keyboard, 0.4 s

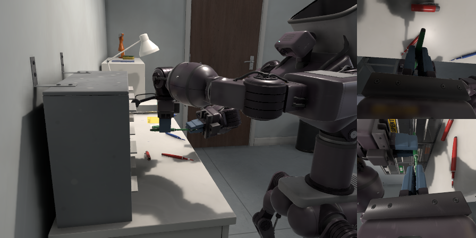R 51 284 911, -89 10 -44, -2 96 26, 5. L -40 281 888, 0 100 0, -10 0 100, 10. Camera 392, 1 27 96, 100 -2 0

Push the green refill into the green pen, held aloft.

R> a32 s3 x5 L> x10
